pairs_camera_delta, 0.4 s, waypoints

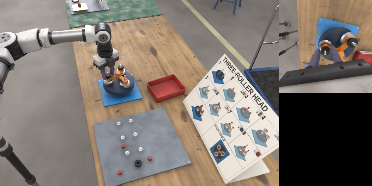R -149 -87 1099, 0 69 72, 75 -48 46, 36. Base. Camera 842, 1 -69 -72

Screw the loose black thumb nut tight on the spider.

position x=+0 y=+0 z=+0 rotation rx=+0.4 ry=-35.1 rz=-37.3 | base forward=+0 left=+0 turn_left=+0.0
